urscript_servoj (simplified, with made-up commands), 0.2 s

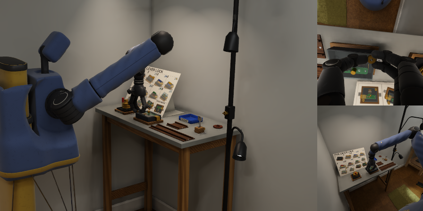R joints 127 20 -112 116 -67 27 90, 640 7 910, 1 1 -100, -8 100 1, 7, tips 0 -16 158, 15 12 159, -15 15 159. Torso joints 467. Base. Camera -837 -2288 1658, 56 79 -25, 82 -57 1
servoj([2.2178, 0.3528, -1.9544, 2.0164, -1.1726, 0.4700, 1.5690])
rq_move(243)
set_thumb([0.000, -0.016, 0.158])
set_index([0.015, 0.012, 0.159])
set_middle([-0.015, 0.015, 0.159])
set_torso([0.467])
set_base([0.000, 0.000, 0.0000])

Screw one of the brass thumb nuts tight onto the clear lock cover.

servoj([2.2081, 0.3543, -1.9412, 2.0183, -1.1857, 0.4643, 1.7887])
rq_move(255)
set_thumb([0.000, -0.003, 0.151])
set_index([0.015, 0.005, 0.154])
set_middle([-0.015, 0.005, 0.154])
set_base([0.000, 0.000, 0.0005])
